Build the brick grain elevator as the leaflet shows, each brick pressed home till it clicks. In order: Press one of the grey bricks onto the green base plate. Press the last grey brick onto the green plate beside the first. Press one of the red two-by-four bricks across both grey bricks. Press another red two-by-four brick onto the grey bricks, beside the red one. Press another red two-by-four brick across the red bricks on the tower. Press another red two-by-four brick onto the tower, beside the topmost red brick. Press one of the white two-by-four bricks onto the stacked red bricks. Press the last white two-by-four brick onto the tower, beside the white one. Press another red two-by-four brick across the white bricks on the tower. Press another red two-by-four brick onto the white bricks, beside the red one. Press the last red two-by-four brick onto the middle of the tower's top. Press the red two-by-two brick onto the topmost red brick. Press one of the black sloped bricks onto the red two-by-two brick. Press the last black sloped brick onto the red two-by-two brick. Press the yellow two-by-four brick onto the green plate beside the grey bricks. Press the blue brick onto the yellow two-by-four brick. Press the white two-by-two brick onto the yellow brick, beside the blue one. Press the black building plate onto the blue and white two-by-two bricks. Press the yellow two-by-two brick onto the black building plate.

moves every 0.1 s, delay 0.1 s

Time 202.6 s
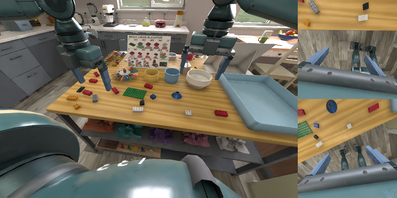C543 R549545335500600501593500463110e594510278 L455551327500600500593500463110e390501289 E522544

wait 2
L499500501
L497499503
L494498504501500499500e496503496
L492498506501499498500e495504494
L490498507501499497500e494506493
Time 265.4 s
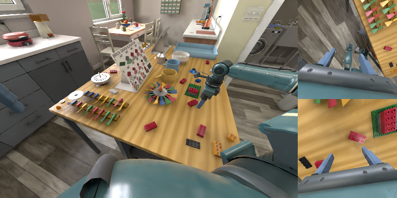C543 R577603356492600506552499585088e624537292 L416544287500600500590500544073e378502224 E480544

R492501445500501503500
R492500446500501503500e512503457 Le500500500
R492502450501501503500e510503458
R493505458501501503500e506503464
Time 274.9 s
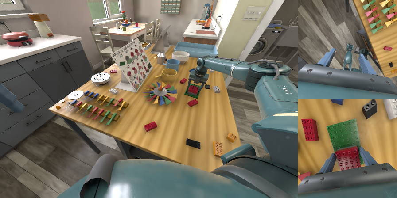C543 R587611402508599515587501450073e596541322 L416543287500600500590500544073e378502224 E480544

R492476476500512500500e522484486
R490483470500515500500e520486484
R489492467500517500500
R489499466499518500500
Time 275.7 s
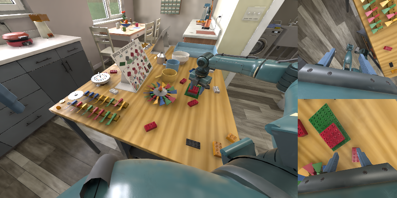C543 R579603379514598511560501420056e610535310 L416544287500600500590500544073e378502224 E480544

R494511483499509500500
R496509490499505500500
R498506494500503500500
R499503497
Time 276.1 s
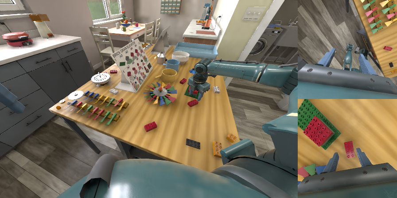C543 R577607371515598508548500412056e612537308 L416544287500600500590500544073e378502224 E480544

hold
hold
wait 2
R501509499500501500500
R502517498500502500500
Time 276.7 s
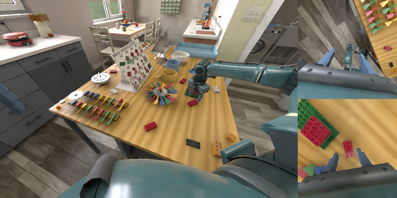C543 R576608371515598508547500411056e612537308 L416544287500600500590500544073e378502224 E480544

R502522498500502500500
R501521499
R500517499
R500511500
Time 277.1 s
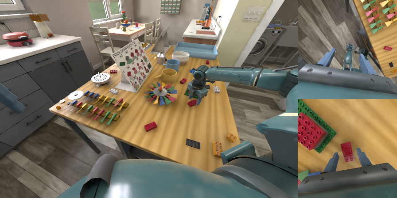C543 R577615370516598508544500410056e611539309 L416544287500600500590500544073e378502224 E480544

R500505500
R500502500
hold
R500500500500500500460
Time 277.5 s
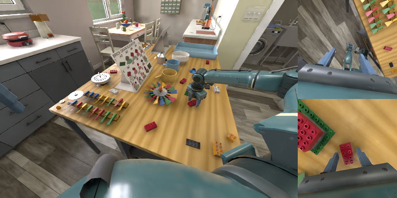C543 R577619370515598508544500410056e611540309 L416544287500600500590500544073e378502224 E480544

R500500500500500500460
R500500500500500500460
R500500500500500500460
R500500500500500500466
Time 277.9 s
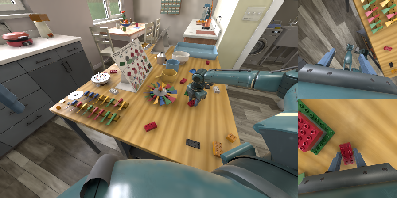C543 R577619370515598508544500410033e611540309 L416544287500600500590500544073e378502224 E480544

hold
hold
hold
R500489503500499500500
R501477507500496500500
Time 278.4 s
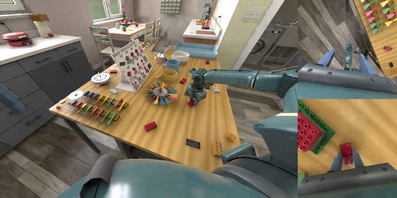C543 R577619370516598508545500411030e611540309 L416544287500600500590500544073e378502224 E480544

R502465514500493500500e500489501
R503461520500489500500e497488502
R503464526500486500500e493489506
R504475529500484500500
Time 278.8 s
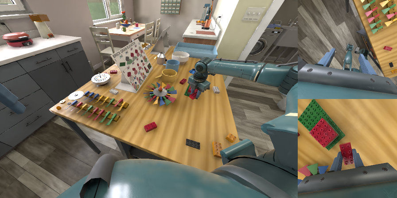C543 R578605377514599510555501417030e611537310 L416544287500600500590500544073e378502224 E480544

R505487532500482499500
R505496532500482499500
R505503532500482500500
R504506531500483500500
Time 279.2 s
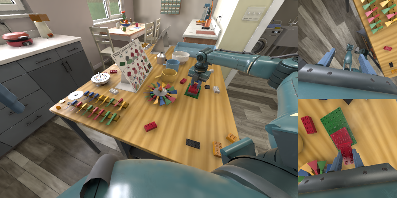C543 R580599390512599512574500433030e605535315 L416544287500600500590500544073e378502224 E480544

R504508525501486500500
R503509518501489500500
R502508512501493500500
R501505507500496500500
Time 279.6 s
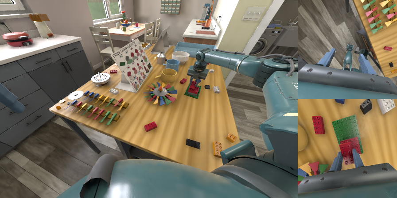C543 R582602399509598515586500449030e599537320 L416544287500600500590500544073e378502224 E480544

R500503504500498500500
R500501501
hold
hold
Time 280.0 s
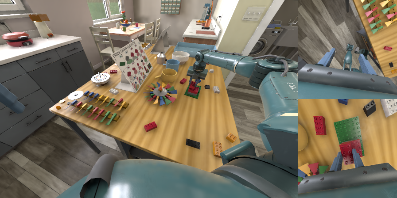C543 R582604401509598515587500451030e597538321 L416544287500600500590500544073e378502224 E480544

hold
R500503500500500498500
R499507500501501497500
R499508500
R500506500
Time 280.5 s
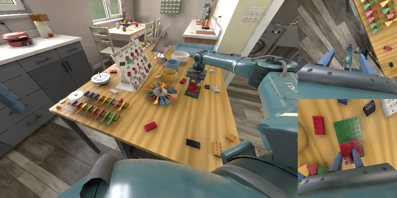C543 R581605401511598516587498450030e596538321 L416544287500600500590500544073e378502224 E480544

R500503500
R499502500
R500502501
hold
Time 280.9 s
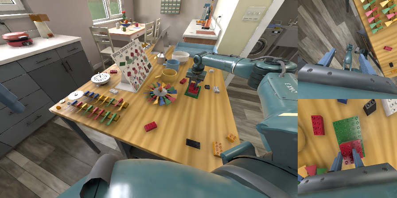C543 R581607401511598516587498450030e596539321 L416544287500600500590500544073e378502224 E480544

hold
R499501500
R500501499
hold
hold
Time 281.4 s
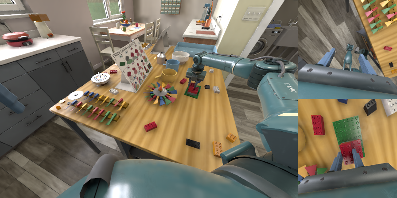C543 R581607401511598516587498450030e596539322 L416544287500600500590500544073e378502224 E480544

R501502501
R501508501499500500500
R501514501
R501516501
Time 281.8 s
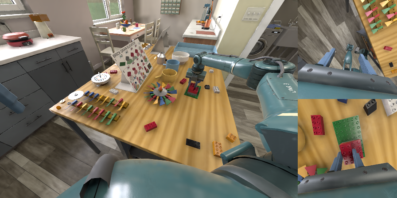C543 R581607401511598516587498450030e596539322 L416544287500600501590500544073e378502225 E480544

R501517501
R501517501
hold
R501517501499500500500
hold
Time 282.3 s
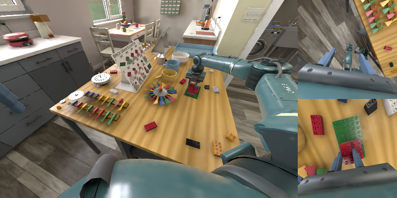C543 R582608402511598516587499450030e596540323 L416544287500600501590500544073e378502225 E480544

hold
R501508500e500497499
R500502500500500500511
R500500500
hold
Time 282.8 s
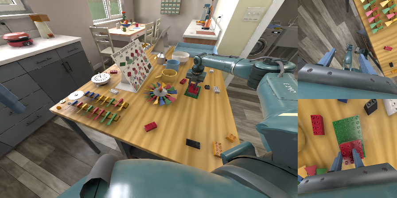C543 R581608401511598516587499450030e596539322 L416544287500600500590500544073e378502224 E480544

hold
R499498500
R498489498500499500500
R494478494499498500540
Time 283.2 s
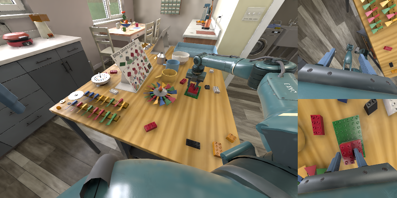C543 R581608401511598516587499450041e596539321 L416544287500600500590500544073e378502224 E480544

R483474484499494500540
R472478473498490500538
R465486465497487501500
R462494461496485501500
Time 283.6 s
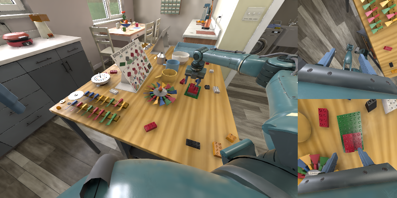C543 R575599394509598516591498458068e601535318 L416544287500600500590500544073e378502224 E480544

R460500460496485501500e507497494
R459501460497485501500e503494497
R459500460497485501500e501497499
R459500459496485501500e499500501
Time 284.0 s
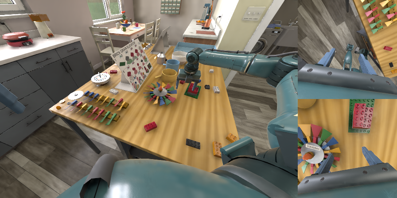C543 R560597380506599513597498475088e604533315 L416544287500600500590500544073e378502224 E480544

R460501459496485501500e495499504
R460501460496485500500
R459500460496484501500
R460500460496485501500
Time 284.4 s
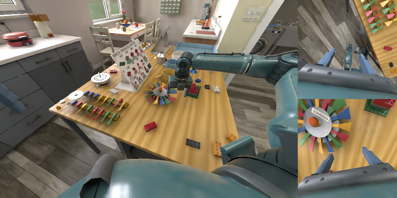C543 R541597361503600510600497500088e603532317 L416544287500600500590500544073e378502224 E480544

R461502460497485501500
R461503460497485501500e480498513
R461508461497485500500e473500516
R462513463497486500500e469503517
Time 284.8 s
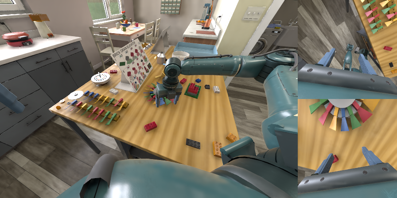C543 R524597344500600505597499522088e596532322 L416543287500600500590500544073e378502224 E480544

R466519466497488500500e471508515
R472522471497489500500e473510513
R480519478498492500500e479510509
R486513486499495501500e485506506
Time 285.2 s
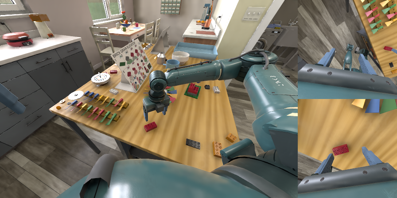C543 R510605330500600501592499540088e583536328 L416544287500600500590500544073e378502224 E480544

R492510491499497500500
R494506495499498500500
hold
hold
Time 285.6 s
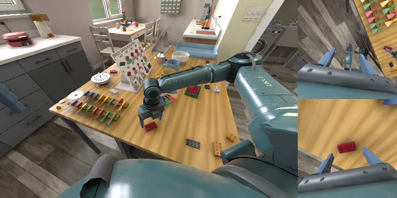C543 R505609326500600500589500545088e578537330 L416544287500600500590500544073e378502224 E480544

hold
R500500500
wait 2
R500509501
R500517502
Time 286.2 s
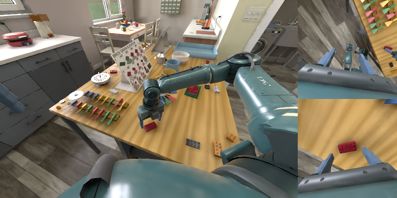C543 R505609326500600500589500545088e578537330 L416544287500600500590500544073e378502224 E480544

R500522502500501500500
R500521502
R500518501
R500512500
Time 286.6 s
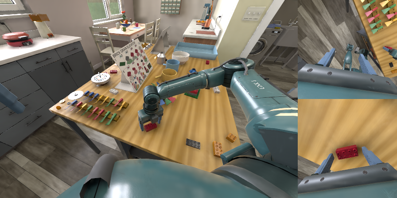C543 R505618327500600500590500544088e577542330 L416544287500600500590500544073e378502224 E480544

R500506500
hold
hold
R500500500500500500460
R500500500500500500460
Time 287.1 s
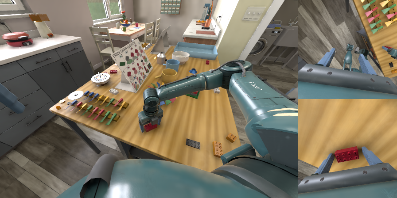C543 R505621327500600500590500544088e576543330 L416544287500600500590500544073e378502224 E480544

R500500500500500500460
R500500500500500500460
R500500500500500500460
R500500500500500500490
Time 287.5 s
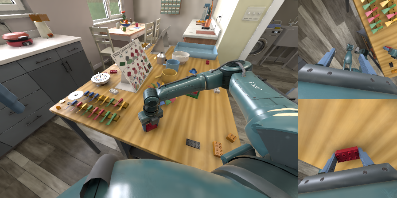C543 R505621327500600500590500544063e576543330 L416544287500600500590500544073e378502224 E480544

R500500500500500500490
R500500500500500500490
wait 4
R503489503500499500500
R507477506
R512465510500498500500e515479496
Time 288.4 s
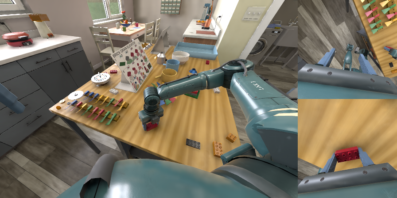C543 R506618327500600500589500545063e577543330 L416544287500600500590500544073e378502224 E480544

R516460514500496500500e519476493
R522459520500495500500
R528463524500494499500
R534472529500493499500
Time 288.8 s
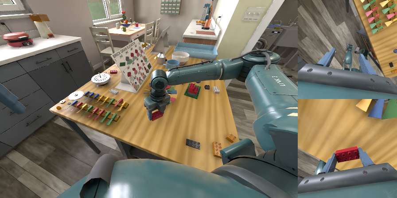C543 R514602334500600500587500550063e586535327 L416544287500600500590500544073e378502224 E480544

R537481532500493500500
R540491534500492500500
R541496536500492499500
R541500535500492499500
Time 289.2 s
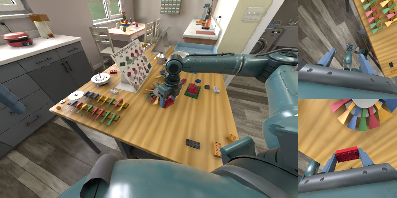C543 R530595347500600500580500560063e598532320 L416544287500600500590500544073e378502224 E480544

R541500535500491499500
R541500535500491500500e511500491
R541500535500491500500e508497493
R541500536501492499500
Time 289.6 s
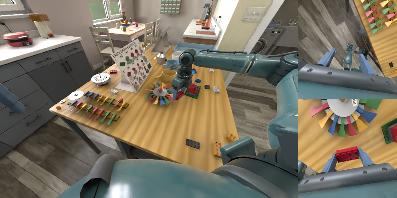C543 R545595360500600499574500568063e604533316 L416544287500600500590500544073e378502224 E480544

R541500535501492499500
R541501535500491499500
R541501535500491500500
R541502535500491499500
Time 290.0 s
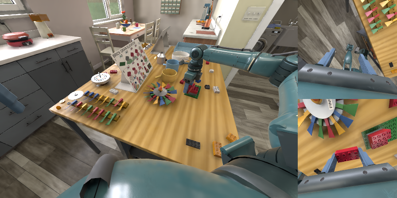C543 R563594375501600499565500576063e605533315 L416544287500600500590500544073e378502224 E480544

R541504535501492499500
R537507532501492499500
R532510528501493499500
R523511521500495499500e483504511
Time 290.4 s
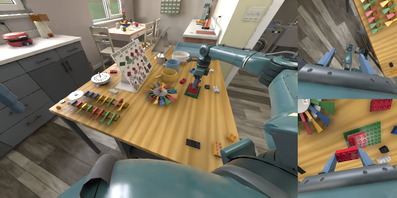C543 R581596390501600499554500584063e601535318 L416544287500600500590500544073e378502224 E480544

R515510515500496500500e487504509
R509508509e491503506
R506506506
R502502503501499499500
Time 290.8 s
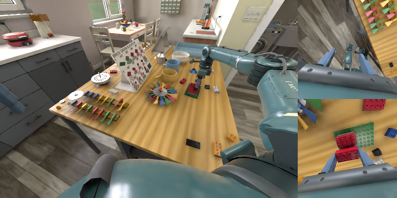C543 R588600396501600499550500586063e595537322 L416544287500600500590500544073e378502224 E480544

R501501501
R500500500500500500500
hold
hold
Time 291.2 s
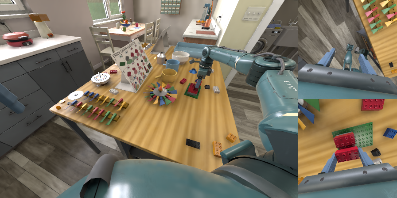C543 R588601397502600500550499587063e594537323 L416544287500600500590500544073e378502224 E480544

hold
R499509500501500501500
R499518500501500502500
R499519500
R498514501
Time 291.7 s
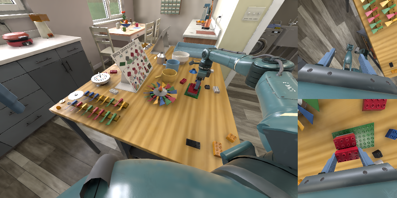C543 R588603397501600500550499587063e595539323 L416544287500600500590500544073e378502224 E480544

R498509501
hold
R500502500
R501501500
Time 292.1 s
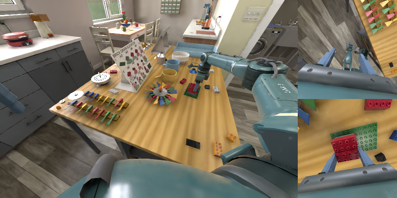C543 R587608397500600500550500587063e593541323 L416544287500600500590500544073e378502224 E480544

hold
R500501499
hold
R500502500
R500508500
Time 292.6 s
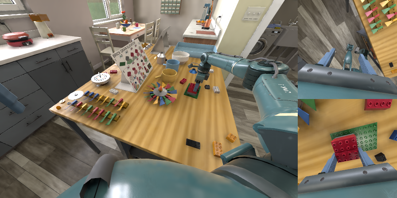C543 R587608397500600501550499587063e594541323 L416544287500600500590500544073e378502224 E480544

R500514500
R500517500500500500500
R500518500
R501517500
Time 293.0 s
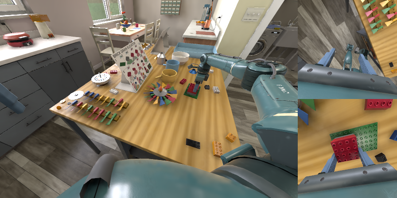C543 R587609397500600501550499587063e593542324 L416544287500600501590500544073e378502225 E480544

hold
hold
hold
hold
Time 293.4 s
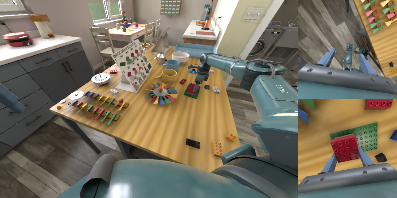C543 R588609398500600501550499587063e593542324 L416544287500600501590500544073e378502225 E480544

R500508500500500500500
R500502500500500500510
R500500500
hold
hold
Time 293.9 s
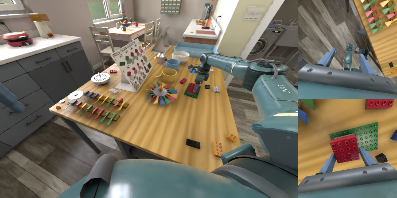C544 R587610396500600501550499587073e594541322 L416544287500600500590500544073e378502224 E480544

R500497501
R501488501
R503478501501502500483
R508472502503507501500e510486495
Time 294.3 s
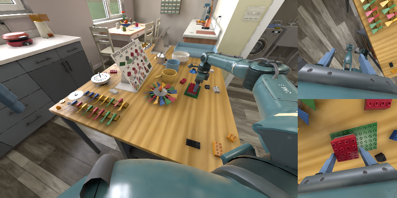C543 R587607397500600501550499587073e594541322 L416544287500600500590500544073e378502224 E480544

R515473504505512502500e513487491
R519480505506515503500e513491491
R520488505507516504500
R521495505507517503500
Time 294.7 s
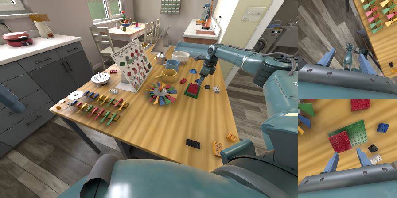C543 R592598398499600506560496580056e599536320 L416544287500600500590500544073e378502224 E480544

R522497506507517503500
R521499506507517503500
R521500506507516503500
R521500505507516503500
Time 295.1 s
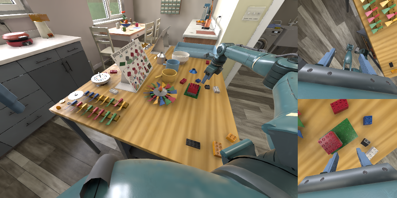C543 R602595400496598518580492559056e604536316 L416544287500600500590500544073e378502224 E480544

R522500505507517503500
R521500505507517503500
R521499505507516503500
R522499506507516503500
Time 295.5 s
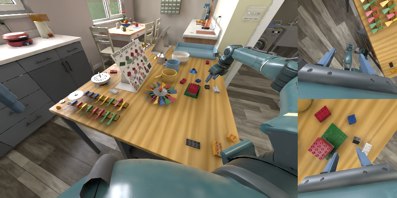C543 R611595403498596529592491537056e608537312 L416544287500600500590500544073e378502224 E480544

R522500506507516503500
R522500505507517503500
R522501504507517503500
R522503505507516503500
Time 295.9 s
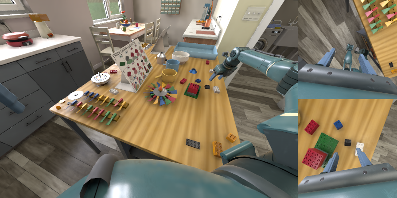C543 R620595405502592538599493513056e611538309 L416544287500600500590500544073e378502224 E480544

R523506505507516503500
R522513505506516503500
R520519504506515503500
R513521503504510502500e497506502
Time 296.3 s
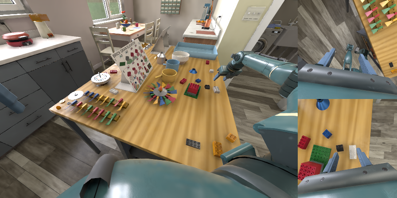C543 R629598407507588546599497489056e612539308 L416544287500600500590500544073e378502224 E480544

R507519501502505501500e497505503
R502515501501502500500e496502503
R501511500e498504500
Re499501500
